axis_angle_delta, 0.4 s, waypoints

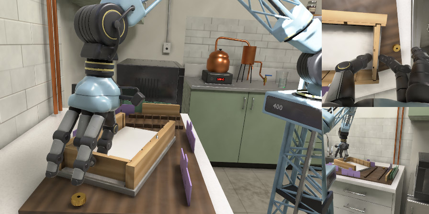R 781 -29 83, 6 6 -100, 69 72 8, 17, tips 0 -22 175, 30 103 172, 0 19 178, -30 100 173. Camera 865 461 331, -42 -87 -26, -90 42 6

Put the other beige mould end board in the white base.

position: -0.1 0.0 1.6; gripper: 2.4; thumb: 0.0 -0.4 0.0; index: 0.0 2.0 -1.4; middle: 0.0 0.4 0.0; ring: 0.0 2.4 -1.5
